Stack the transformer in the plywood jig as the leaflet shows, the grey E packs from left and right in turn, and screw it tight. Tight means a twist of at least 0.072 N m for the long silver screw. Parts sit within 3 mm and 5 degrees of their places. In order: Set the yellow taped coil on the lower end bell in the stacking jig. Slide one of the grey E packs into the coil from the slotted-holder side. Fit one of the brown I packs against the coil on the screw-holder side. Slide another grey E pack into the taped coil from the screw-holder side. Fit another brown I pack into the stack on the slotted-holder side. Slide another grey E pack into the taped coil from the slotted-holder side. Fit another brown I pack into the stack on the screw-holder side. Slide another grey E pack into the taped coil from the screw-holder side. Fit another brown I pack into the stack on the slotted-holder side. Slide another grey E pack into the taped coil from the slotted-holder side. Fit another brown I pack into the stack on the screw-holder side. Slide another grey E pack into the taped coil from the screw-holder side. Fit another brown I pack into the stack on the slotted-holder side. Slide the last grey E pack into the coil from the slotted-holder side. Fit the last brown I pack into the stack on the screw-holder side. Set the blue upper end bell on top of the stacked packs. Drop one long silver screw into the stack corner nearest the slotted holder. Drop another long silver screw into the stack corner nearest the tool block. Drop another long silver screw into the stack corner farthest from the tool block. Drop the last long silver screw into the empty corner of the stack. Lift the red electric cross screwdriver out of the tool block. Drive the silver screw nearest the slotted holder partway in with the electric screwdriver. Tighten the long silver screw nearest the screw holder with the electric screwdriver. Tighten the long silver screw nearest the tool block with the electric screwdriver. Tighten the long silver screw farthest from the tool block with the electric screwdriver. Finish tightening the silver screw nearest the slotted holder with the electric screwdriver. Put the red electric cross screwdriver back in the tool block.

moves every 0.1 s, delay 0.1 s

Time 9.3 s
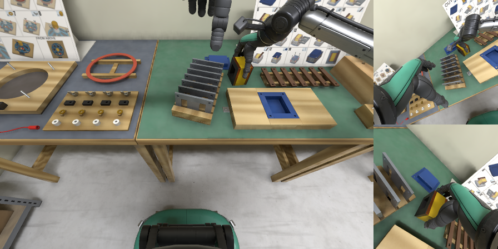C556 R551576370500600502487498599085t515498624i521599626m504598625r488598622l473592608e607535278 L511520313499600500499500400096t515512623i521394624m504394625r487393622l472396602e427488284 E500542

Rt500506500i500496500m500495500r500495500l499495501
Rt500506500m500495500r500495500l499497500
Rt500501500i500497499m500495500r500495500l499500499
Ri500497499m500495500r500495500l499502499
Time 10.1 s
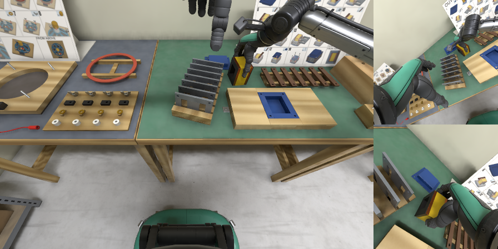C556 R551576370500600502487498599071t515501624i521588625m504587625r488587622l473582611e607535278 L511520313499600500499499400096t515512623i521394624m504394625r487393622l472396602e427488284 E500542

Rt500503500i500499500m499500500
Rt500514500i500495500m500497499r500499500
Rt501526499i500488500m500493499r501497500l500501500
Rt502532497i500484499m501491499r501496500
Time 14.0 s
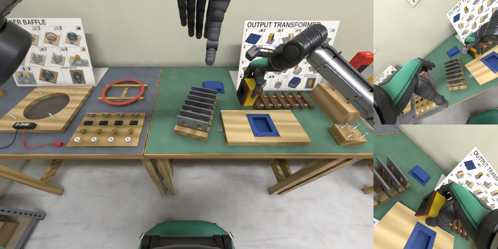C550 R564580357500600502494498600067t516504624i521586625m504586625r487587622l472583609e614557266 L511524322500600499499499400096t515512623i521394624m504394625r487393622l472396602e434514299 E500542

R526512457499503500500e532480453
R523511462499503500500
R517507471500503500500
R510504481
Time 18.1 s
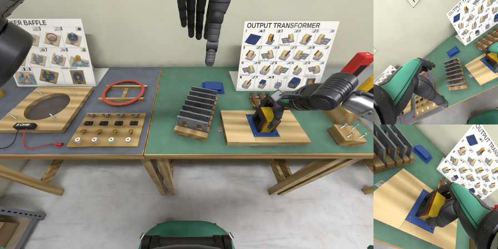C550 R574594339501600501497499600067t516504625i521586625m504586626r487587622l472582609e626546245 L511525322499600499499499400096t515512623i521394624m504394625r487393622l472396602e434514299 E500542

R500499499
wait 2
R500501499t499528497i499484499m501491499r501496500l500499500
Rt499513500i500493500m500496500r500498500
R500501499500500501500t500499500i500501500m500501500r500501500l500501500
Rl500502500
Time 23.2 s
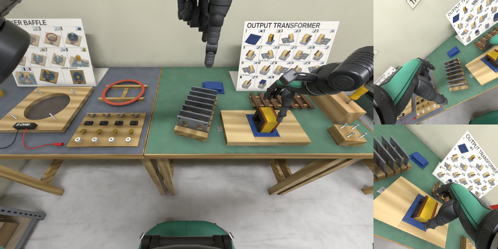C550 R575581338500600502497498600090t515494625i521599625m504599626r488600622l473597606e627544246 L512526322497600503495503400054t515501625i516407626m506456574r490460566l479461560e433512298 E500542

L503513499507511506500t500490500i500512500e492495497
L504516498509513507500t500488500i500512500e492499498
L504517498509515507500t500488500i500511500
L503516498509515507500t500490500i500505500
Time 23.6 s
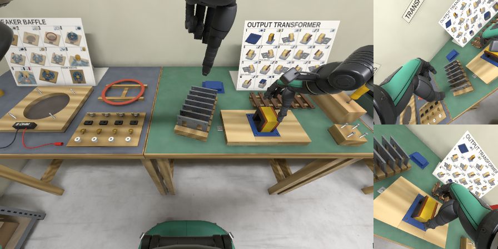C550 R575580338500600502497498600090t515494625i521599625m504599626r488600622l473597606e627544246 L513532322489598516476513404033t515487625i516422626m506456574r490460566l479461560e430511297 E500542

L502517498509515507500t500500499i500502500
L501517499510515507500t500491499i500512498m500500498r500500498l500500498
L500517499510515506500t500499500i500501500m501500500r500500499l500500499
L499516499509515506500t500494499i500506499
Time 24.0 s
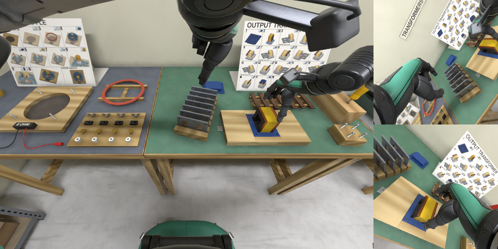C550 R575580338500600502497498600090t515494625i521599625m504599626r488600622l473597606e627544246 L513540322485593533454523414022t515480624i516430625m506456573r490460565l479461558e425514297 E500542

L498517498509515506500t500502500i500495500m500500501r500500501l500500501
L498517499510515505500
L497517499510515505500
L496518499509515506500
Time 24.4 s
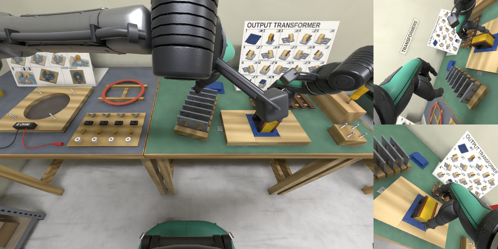C550 R575580338500600502497498600090t515494625i521599625m504599626r488600622l473597606e627544246 L513547323486586549434529431025t515481624i516425625m506456574r490460566l479461559e418518295 E500542

L496519499509515506500e480507492
L495519499510515505500
L495519499510515505500
L495520499510515505500
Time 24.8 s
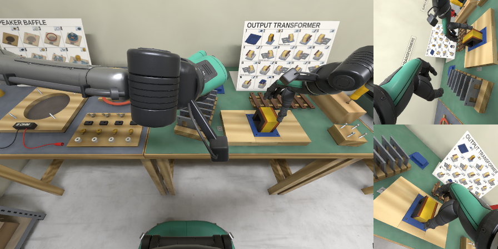C550 R575580338500600502497498600090t515494625i521599625m504599626r488600622l473597606e627544246 L511555323492577564418531452026t515481624i516425625m506456574r490460566l479461559e409522292 E500542

L494520499510515506500
L494521499510514506500
L494522500510514506500
L494524500509515506500
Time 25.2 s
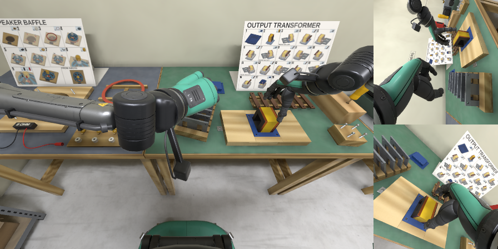C550 R575580338500600502497498600090t515494625i521599625m504599626r488600622l473597606e627544246 L509563323501566575407529476026t515481624i516425625m506456574r490460566l479461559e401528286 E500542

L493525500509515506500
L493526500510514507500e484509486
L493527500510514507500
L494528501510514508500
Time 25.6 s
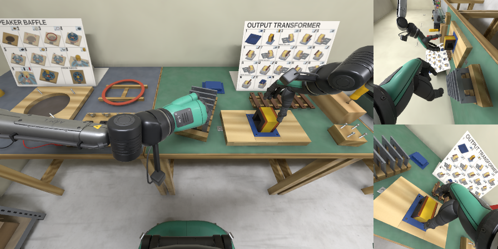C550 R575580338500600502497498600090t515494625i521599625m504599626r488600622l473597606e627544246 L507574323512555583402521500026t515481624i516425625m506456574r490460566l479461559e394533280 E500542

L494531501509514509500
L494532501509514509500
L495531500508512508500
L495528500507510507500
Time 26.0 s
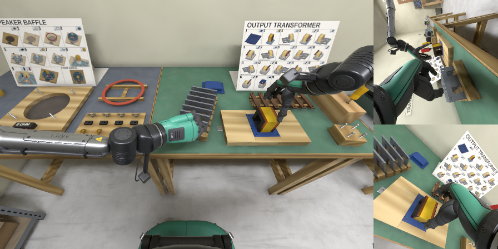C550 R575580338500600502497498600090t515494625i521599625m504599626r488600622l473597606e627544246 L505587324523545586403507522026t515481624i516425625m506456574r490460566l479461559e391538276 E500542

L497521500505508506500
L498513501503505504500
L499507500501503502500
L500502500500501501500
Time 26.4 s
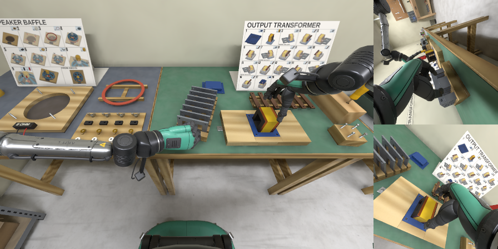C550 R575580338500600502497498600090t515494625i521599625m504599626r488600622l473597606e627544246 L504594324528542586405500531026t515481624i516425625m506456574r490460566l479461559e390540275 E500542

hold
L500499500
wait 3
L501501501
L502502503
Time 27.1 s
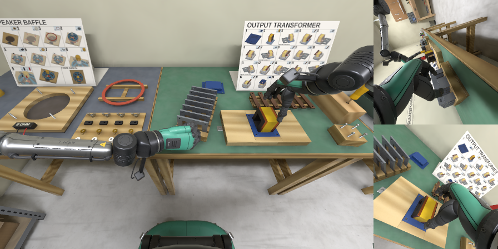C550 R575580338500600502497498600090t515494625i521599625m504599626r488600622l473597606e627544246 L504594324527542586405499531026t515481624i516425625m506456574r490460566l479461559e391540276 E500542

L503504506e505501505
L504506509500500499500e506502506
L504506511e506504506
L505506511
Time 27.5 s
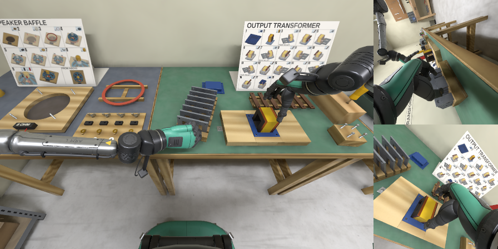C550 R575581338500600502497498600090t515494625i521599625m504599626r488600622l473597606e627544246 L506596328528542586405500530026t515481624i516425625m506456574r490460566l479461559e393541278 E500542

L504504509
L502501507
L501500505
L501500503
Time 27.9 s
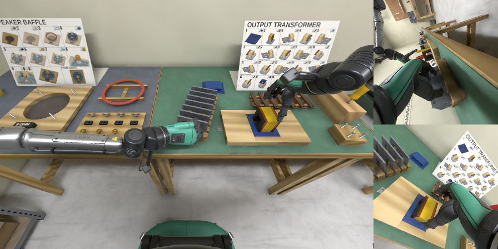C550 R575580338500600502497498600090t515494625i521599625m504599626r488600622l473597606e627544246 L507597331528542586405500531026t515481624i516425625m506456574r490460566l479461559e395542280 E500542

hold
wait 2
Lt500495501i500503501
hold
Lt500495500i500503500
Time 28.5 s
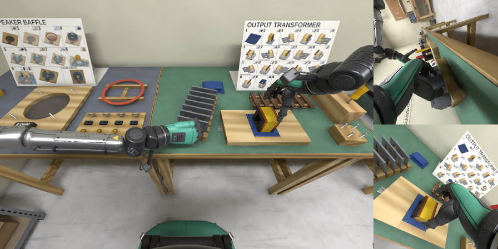C550 R575580338500600502497498600090t515494625i521599625m504599626r488600622l473597606e627544246 L507597331528542586405500531023t515480625i516426625m506456574r490460566l479461559e395542280 E500542

Lt500500499i500505500
Lt500494499i500505499
Lt501486497i501513497m500500498r500500498l500500498
Lt502476494i502520494m500500497r500500497l501500497
Lt502475493i503522494m500500497
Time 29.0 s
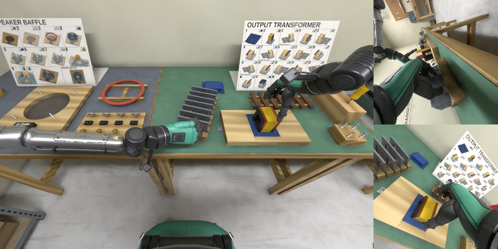C550 R575580338500600502497498600090t515494625i521599625m504599626r488600622l473597606e627544246 L507597331528542586405500531019t515477624i515429625m506456572r490460565l479461558e395542280 E500542

Lm500500497r500500497l501499497
Lt502477493m500500497r500500497
Lm500500497l500500498
Li502522493m500500497r500500497l500500498
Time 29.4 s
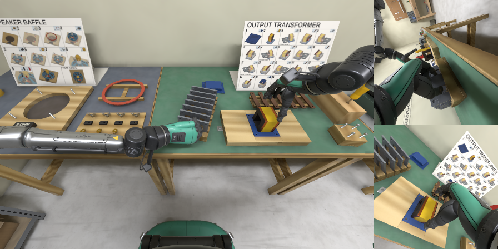C550 R575580338500600502497498600090t515494625i521599625m504599626r488600622l473597606e627544246 L507597331528542586405500531018t515476624i516429625m506456568r490460560l479460554e395542280 E500542

hold
L500499500t501479494i502521494m500500497r500499497l500499498
L500497500t501480495i502520495m500500497l500499498
L500492500t501481495i502519495m500500497r500499498
L500487500t501482495i502518495m500499498l500499499
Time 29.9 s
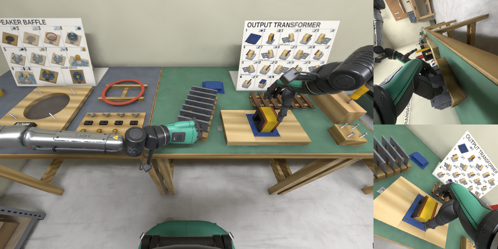C550 R575580338500600502497498600090t515494625i521599625m504599626r488600622l473597606e627544246 L507596331528542586405500531019t516476624i515429625m506456564r490459558l478459552e395541280 E500542

L500481499t501483496i502517496r499499499l500499499
L500477499499499499500t500484496i502516496
L500474500497498498500r500499499
L500474501495496496500t500484496i502515496r500499499
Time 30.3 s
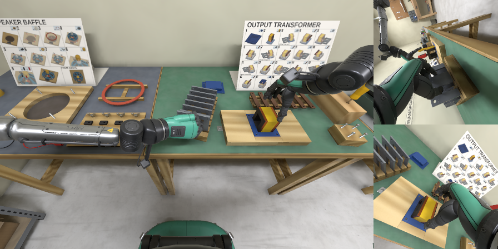C550 R575580338500600502497498600090t515494625i521599625m504599626r488600622l473597606e627544246 L507587331527544586404502529019t516476624i515429625m506455563r490458557l478458551e394535280 E500542

L501475501493493494500
L502477501491491492500i502516496r500499499
L502480501489490490500t500483496i502517496
L501483502488489490500t500482495i502518495
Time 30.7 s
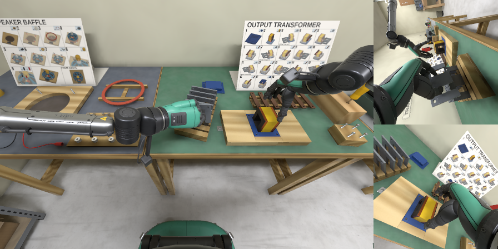C550 R575580338500600502497498600090t515494625i521599625m504599626r488600622l473597606e627544246 L507578332522552582403516516019t516476624i516429625m506455563r490457556l478458551e394531280 E500542

L500486502487489491500e503494502
L500488502488489491500e502494502
L501489502488489491500t500481495i502518495
R500500500 L500491502487488491500t500480495i502519495
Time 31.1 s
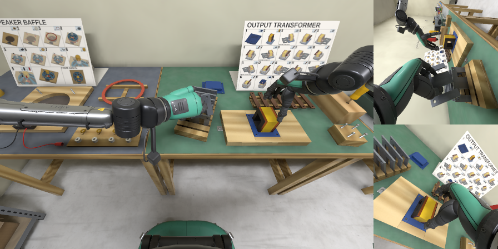C550 R575580338500600502497498600090t515494625i521599625m504599626r488600622l473597606e627544246 L507574333517565574405530496019t516477624i516429625m506455563r490457556l478458551e394529281 E500542

L499492503487488492500t500479495
L499493503488489492500
L500493503488489492500
L499495502488488492500
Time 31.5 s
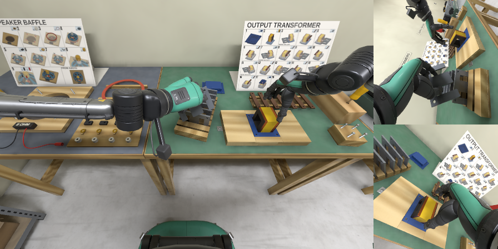C550 R575581339500600502497498600090t515494625i521599625m504599626r488600622l473597606e627544246 L507572334514576563412538473019t515477625i516429625m506455563r490457556l478458551e396529282 E500542

L499496502488488492500t501481495i502518496
L499496502488488492500t501482495i502517496
L499496503488488493500t501483496i502516496
L499496503488487493500t501484496i501515496e506496505
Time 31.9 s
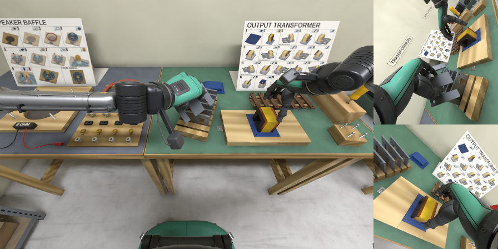C550 R575581339500600502497498600090t515494625i521599625m504599626r488600622l473597606e627544246 L506571334512585551423541450019t515477625i516429625m506455563r490457556l478458551e397529284 E500542

L500496502488487492500t501485496i501514496e506496505
L500495502488487492500i501513497
L499495502489488493500t501485497
L499494502491489494500t501483496i501514497
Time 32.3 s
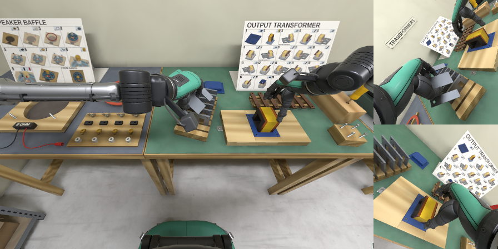C550 R575581339500600502497498600090t515494625i521599625m504599626r488600622l473597606e627544246 L506570335514592537439538430020t515477624i516429625m506455563r490457556l478458551e400528285 E500542

L499496501493492495500t501482496i501516496
L500497500496495496500
L500498500498497498500t501483496i502515496
hold
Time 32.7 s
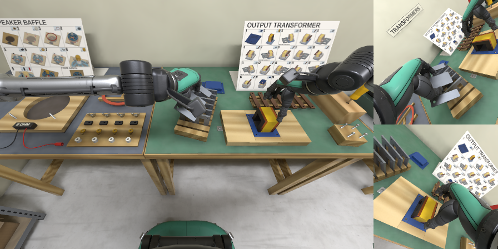C550 R575581339500600502497498600090t515494625i521599625m504599626r488600622l473597606e627544246 L506569335516593532448535422020t515477624i515429625m506455563r490457556l478458551e401529286 E500542

Lt501485497i502514497
L500498499500500500500
hold
hold
